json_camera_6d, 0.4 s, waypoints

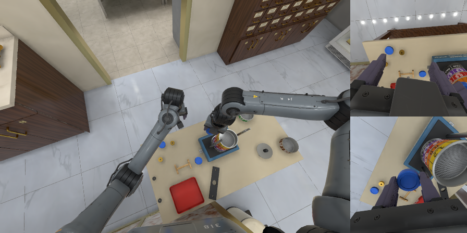R 189 71 702, 0 36 93, 90 40 -16, 46. L -5 5 696, 0 36 93, 99 -10 4, 94. Base. Camera 911, 0 -36 -93
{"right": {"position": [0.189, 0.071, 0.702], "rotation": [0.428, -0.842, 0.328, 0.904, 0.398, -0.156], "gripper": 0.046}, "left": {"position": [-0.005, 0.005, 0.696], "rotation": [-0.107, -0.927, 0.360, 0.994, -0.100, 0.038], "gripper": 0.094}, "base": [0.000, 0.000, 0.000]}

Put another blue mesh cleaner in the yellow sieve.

{"right": {"position": [0.270, 0.093, 0.676], "rotation": [0.424, -0.843, 0.329, 0.905, 0.394, -0.158], "gripper": 0.037}, "left": {"position": [-0.005, 0.005, 0.696], "rotation": [-0.108, -0.927, 0.360, 0.994, -0.100, 0.039], "gripper": 0.094}, "base": [0.000, 0.000, 0.000]}
